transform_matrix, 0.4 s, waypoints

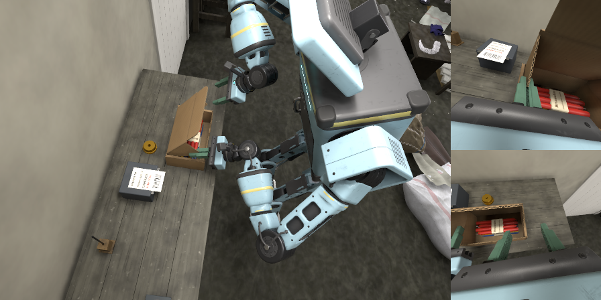R 390 -114 218, 62 -24 -75, -12 -97 21, 60. L 477 78 112, 92 -13 -36, -14 -99 2, 2. Base. Camera 472 516 1022, -11 -44 -89, -99 4 10
right matrix: 0.780 -0.117 0.615 0.390 0.041 -0.971 -0.237 -0.114 0.625 0.210 -0.752 0.218; gripper: 0.060
left matrix: 0.359 -0.137 0.923 0.477 -0.035 -0.990 -0.133 0.078 0.933 0.015 -0.360 0.112; gripper: 0.002
base: 0.000 0.000 0.000

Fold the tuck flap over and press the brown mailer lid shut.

right matrix: 0.865 0.283 0.414 0.397 0.375 -0.913 -0.159 -0.106 0.333 0.293 -0.896 0.287
left matrix: 0.358 -0.138 0.923 0.477 -0.037 -0.990 -0.133 0.078 0.933 0.013 -0.360 0.111; gripper: 0.004
